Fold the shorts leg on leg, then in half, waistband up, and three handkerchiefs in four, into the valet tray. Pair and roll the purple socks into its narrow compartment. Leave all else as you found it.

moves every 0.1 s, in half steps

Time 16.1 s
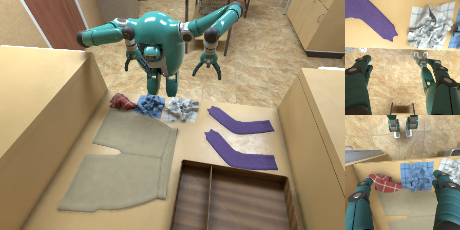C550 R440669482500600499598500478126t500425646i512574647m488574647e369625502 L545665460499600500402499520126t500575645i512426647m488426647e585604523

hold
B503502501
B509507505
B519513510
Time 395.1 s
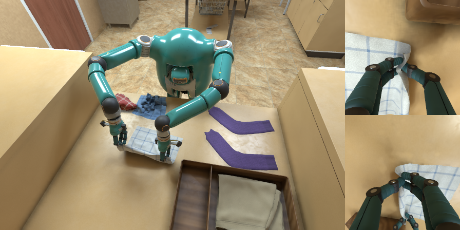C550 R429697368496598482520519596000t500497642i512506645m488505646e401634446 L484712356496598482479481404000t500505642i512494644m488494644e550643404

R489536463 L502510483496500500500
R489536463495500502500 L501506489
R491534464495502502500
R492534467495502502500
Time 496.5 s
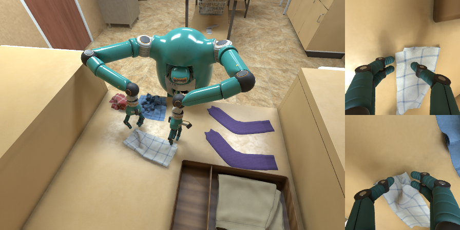C550 R437710408488596476581523554035t500473646i512526646m488526647e386633464 L495710382484593467460463416035t500527646i512474647m488474647e575630403

R496472491505524491500 L502470505509500496500
R496472489505526491500 L503470504511500496500
R495476488507526490500 L505474503512500495500
R496478487507528490500 L504472500509500496500
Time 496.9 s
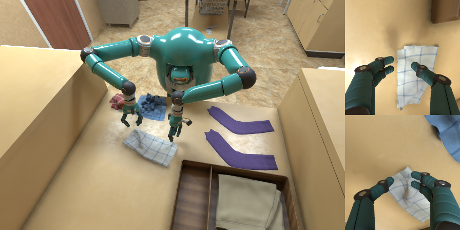C550 R436705406491598482591516538036t500473646i512526646m488526647e386630464 L496704384487596474459471414036t500527646i512474647m488474647e575627404

R496482487506530492500 L504472500506500496500
R494488486505530494500 L505474498506500496500
R495490484505530494500 L506474496505500498500e500478504
R494492481505532494500 L505474494504500497500e503480504
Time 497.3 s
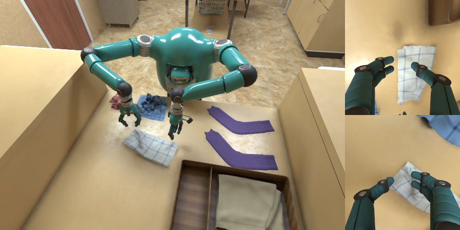C550 R435702403493599488598509518036t500473646i512526646m488526647e388629462 L497698383489597478458476413036t500527646i512474647m488474647e576623405

R494492481504532496500 L505476494504500497500
R495492479504532496500 L506478492
R495492479504532496500 L507476490503500499500
R495494479505532494500 L507480490
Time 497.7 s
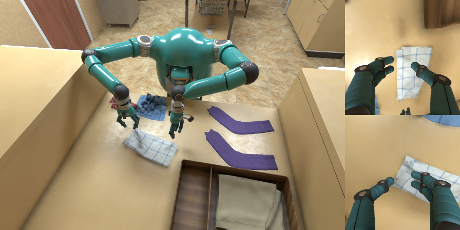C550 R434700398495600493600505494036t500473646i512526646m488526647e389630459 L498693382491598480458478412036t500527646i512474647m488474647e576621405

R494496477505530494500e511498488 L506482488504500497500
R494496477504530496500e511498488 L507482486504500497500
R493496478504528496500e511500488 L505484485503500499500
R495500479504526496500e511504488 L505488485503500499500
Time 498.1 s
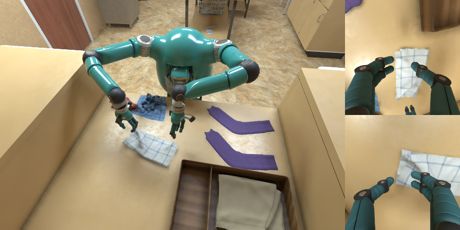C550 R432699394498600498596502472036t500473646i512526646m488526647e392630456 L500690379492598482457481412036t500527646i512474647m488474647e577620406

R495500479504526496500e511502488 L506488483503500499500
R497500480504524497500 L505492485503500499500
R497500487501514498500
L502496496
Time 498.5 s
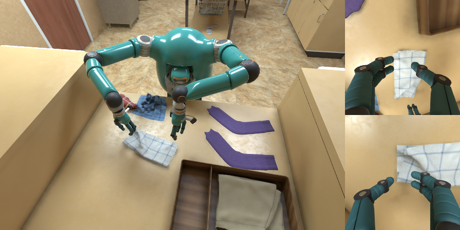C550 R432699390500600500590500457036t500473646i512526646m488526647e394630454 L501688376492598484457482411036t500527646i512474647m488474647e577620406

hold
hold
R502512501t500499500i500501500m500501500
R504524502499502497500m500502500
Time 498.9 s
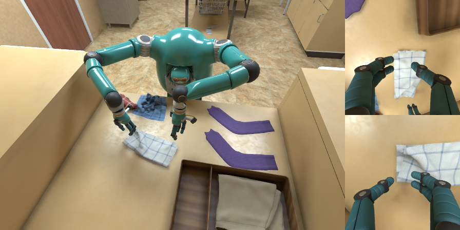C550 R432700390500600500590500457036t500473646i512526646m488526647e394631454 L501688376492598484457482411036t500527646i512474647m488474647e577619406

R505530503t500499500
R504530502499502497500t500498500i500502500m500502500
R505534503499500497500
R505534503497500496500t500498500i500502500m500502500
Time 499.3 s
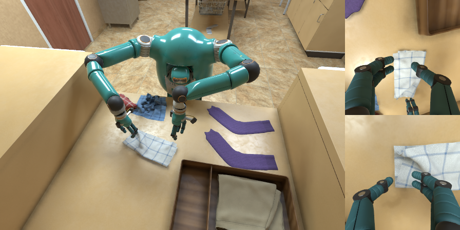C550 R433707391502600499590498456040t500471646i512528646m488528647e393634454 L501688376492598484457482411036t500527646i512474647m488474647e577619406

R505534503497502496500i500502500
R504532502t500498500i500502500m500502500
R505530503499502497500
R504526502
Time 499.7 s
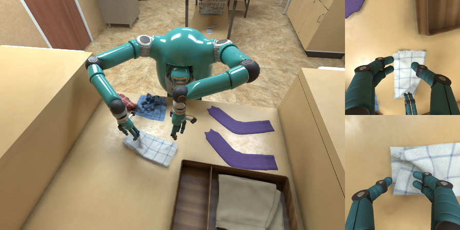C550 R434713391504600498589495455044t500469646i512530646m488530647e393638454 L501688376492598484457482411036t500527646i512474647m488474647e577619406

R502516501
R500506500498500499500
hold
hold
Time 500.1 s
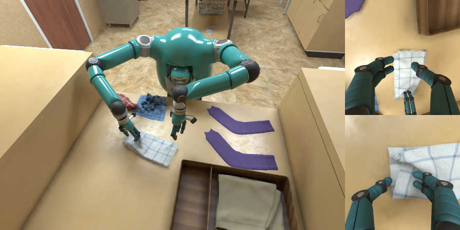C550 R434716391505600497589494455045t500468646i512530646m488530647e392639454 L501688376492598484457482411036t500527646i512474647m488474647e577619406

hold
R500502500
R500506500
R500508500
R500508500
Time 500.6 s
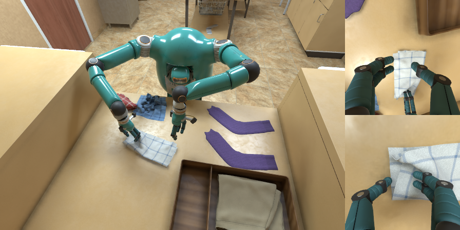C550 R434716391505600497589494455045t500468646i512530646m488530647e392640454 L501688376492598484457482411036t500527646i512474647m488474647e577619406

R500508500
hold
R500508500
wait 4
R500506500501500498500
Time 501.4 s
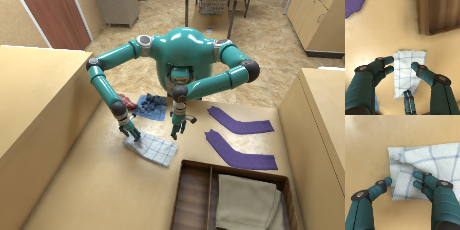C550 R434717391504600497589495455044t500469645i512530646m488530647e393640454 L501688376492598484457482411036t500527646i512474647m488474647e577620406

R500506500502500501500
R502506501504500502500
R502506501t500499501
hold
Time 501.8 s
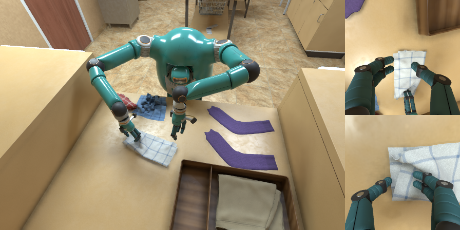C550 R434717391503600499589497454044t500469645i512530646m488530647e394640453 L501688376492598484457482411036t500527646i512474647m488474647e577619406

R500508500
Rt500502500i500499500m500498500
Rt500506499i500495499m500495499
Rt500512497i500491498m500491498
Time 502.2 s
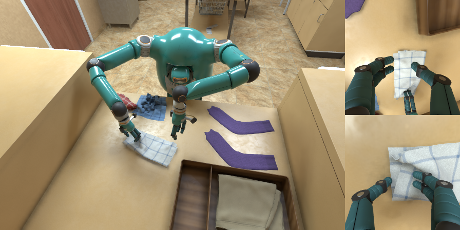C550 R434717391503600499589497454042t500469645i512529646m488529646e394640453 L501688376492598484457482411036t500527646i512474647m488474647e577619406

R502508501499500497500t500520494i500486496m500486496
Rt500518495i500487497m500487497
hold
R500502500t500502501i500497501m500496501
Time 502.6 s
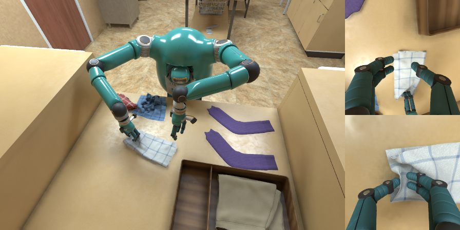C550 R434718391504600499589496454009t500489640i512515643m488515643e393640453 L501688376492598484457482411036t500527646i512474647m488474647e577619406

R500504500t500497503i500500502m500500502
R500506500t500496503i500501502
Rt500494503i500504502m500504502
R499510502500500500500t500493503i500505502m500505502
R497510501t500493503i500505502
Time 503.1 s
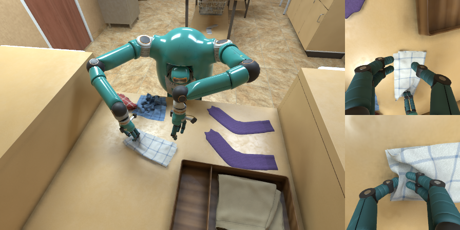C550 R435717391504600498589495454011t500486642i512515645m488515645e393640453 L501688376492598484457482411036t500527646i512474647m488474647e577619406

R497510501501500498500t500496502i500502501m500503501
R497508501t500500501i500499501m500499501
Rt500507498i500493498m500493498 L498500499
Rt500514494i500487496m500487496
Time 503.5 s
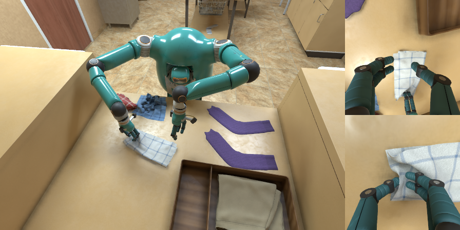C550 R434718391505600498589495454005t500490642i512512644m488513644e393640453 L501688376492598484457482411036t500527646i512474647m488474647e577620406

R499508502500500500500t500516493i500486495m500486495
Rt500512495m500489497
Rt500511495i500490497m500491497
R500506500
R500508500t500512494i500489496m500490496
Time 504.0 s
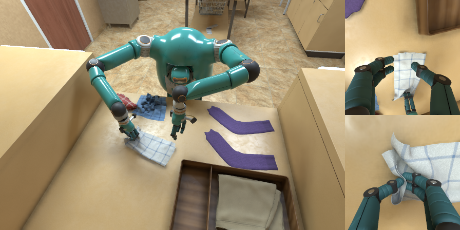C550 R434718391505600498589494454000t500495641i512508643m488507643e393641454 L501688376492598484457482411036t500527646i512474647m488474647e577619406

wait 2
R499508502500500500500i500489496
hold
Rm500490496
hold
Rt500513494
hold
Rm500489496
Rt500513493i500488495
hold
Rt500514493
hold
Rm500488495
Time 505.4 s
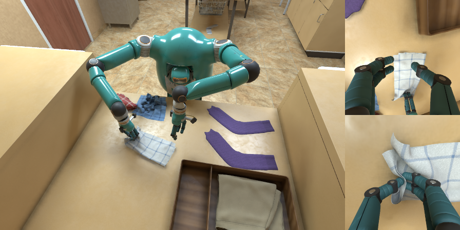C550 R434717391505600497589494454000t500495642i512507644m488507644e393641454 L501688376492598484457482411036t500527646i512474647m488474647e577619406

R500502500502498501500i500487495 L507498499501506498500
R503488499504498504500 L520492501502516496500
R506474496505500507500 L530488502503524495500
R512464495503500508500t500515492i500487494m500487494 L536484505501526494500
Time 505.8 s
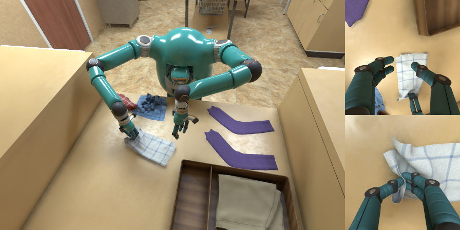C550 R435715391503600499589497455000t500495642i512507644m488507644e394639452 L504686376493599486448484416036t500527646i512474647m488474647e580619407

R514464494502500505500 L537486503501528494500
R515466492 L535486502501530494500
R520468488 L536488500503532495500
R523468485 L536486500503534495500
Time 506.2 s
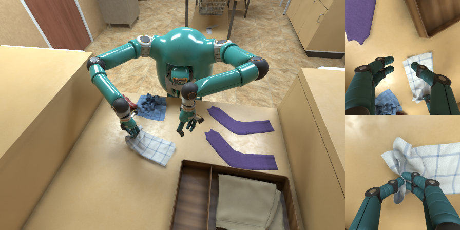C550 R438707389500600500589500455000t500495642i512507645m488507645e397636450 L512683377494599488430487429036t500527646i512474647m488474647e587618408

R528468485 L537488498502534492500
R528468485 L534490499502534492500
R529468483498500499500 L532492498502534492500
R530470481496500498500 L532492498502534492500
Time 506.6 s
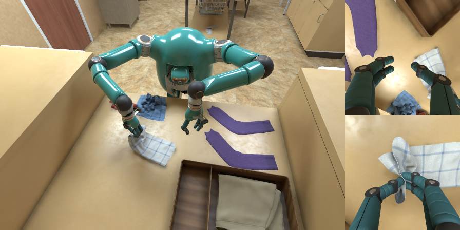C550 R444700386501600500589499455000t500495642i512507645m488507645e401634446 L520680377496599490414492450036t500527646i512474647m488474647e592618410

R532472481496500500500 L531494496501534494500
R534474481496500500500e524484483 L528498494503536495500
R538478479496498500500e527484482 L526500493503536495500t500501500i500499500m500499500
R539482477496498498500 L524500492503536495500
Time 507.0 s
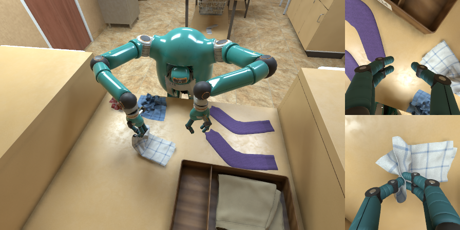C550 R451694381501600496589497455000t500495642i512507645m488507645e406630443 L526679376498600492404496474036t500527646i512474647m488474647e596618411

R540488478496498498500 L524500492504536497500t500501500i500498500m500498500
R539492477496498500500 L522500491504536497500t500501500i500499500
R538504479496498500500 L521500490504534497500t500502500i500498500
R532516481495500497500 L519502489504534497500i500499500e505500503
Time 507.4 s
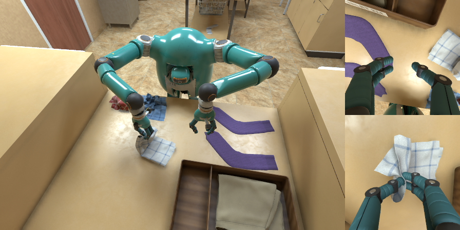C550 R460693376502600494590496457000t500495642i512507645m488507645e413631438 L531679374498600495400498500039t500529646i512472647m488472647e598620411

R529528483 L518502487504534497500i500499500m500499500
R526536484496500500500 L516500486504532497500i500499500
R528542485 L513502487504530497500t500501500m500498500
R528538485496500498500 L511500488504530497500i500499500
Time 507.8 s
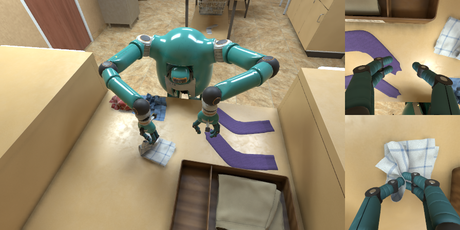C550 R465699373502600491590494457000t500495642i512507645m488507645e418635435 L534679371499600498402500521041t500530646i512471647m488471647e599620412

R525534486496500498500 L509500487503528499500t500502500i500498500
R524532488 L509500487503526499500t500501500
R525530486496500500500 L507500490501520498500i500499500
R523528485 L502500496501510498500
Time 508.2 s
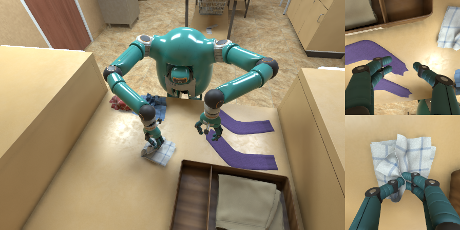C550 R471707370503599489590492457000t500495642i512507645m488507645e422639433 L536679368500600500409500542044t500531646i512470647m488470647e598621411

R522528487496500498500
R522526488
R515520492
hold
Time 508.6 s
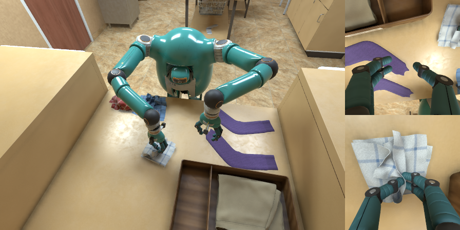C550 R476712367504599487590491457000t500495642i512507645m488507645e427643431 L536679368501600500410500543044t500531646i512470647m488470647e598621411

R503502499
Re501492498
hold
hold
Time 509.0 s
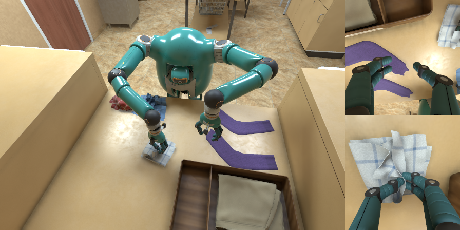C550 R476713367504599487590491457000t500495642i512507645m488507645e427642431 L536680368501600500410500543044t500531646i512470647m488470647e598622411

hold
L500500500
hold
R503500499
R507500495
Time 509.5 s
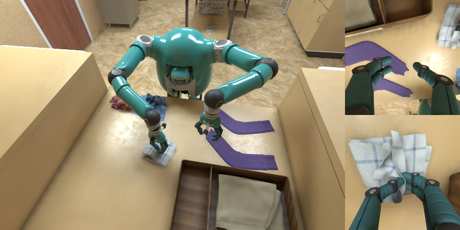C550 R476712367504599487590491457000t500495642i512507645m488507645e427642431 L536679368501600500410500543044t500531646i512470647m488470647e598621411

R513500493
R515500492
R516500490
R514500489
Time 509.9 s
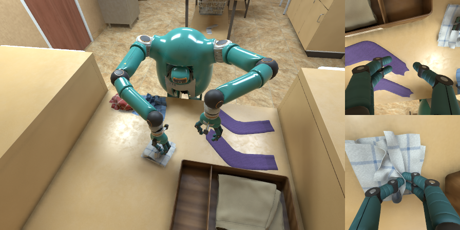C550 R479712365504599487590491457000t500495642i512507645m488507645e431643430 L536679368501600500410500543044t500531646i512470647m488470647e598621411

R513500491
R513500493
R509500496
R505500498
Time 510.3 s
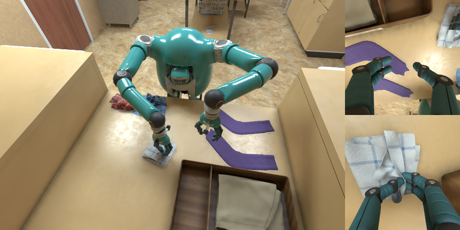C550 R482712364504599487590491457000t500495642i512507645m488507645e434643429 L536679368501600500410500543044t500531646i512470647m488470647e598621411

hold
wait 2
R501500498
R504500497498500499500t500512494i500490496m500489496
R506500496t500502499i500498499m500497499
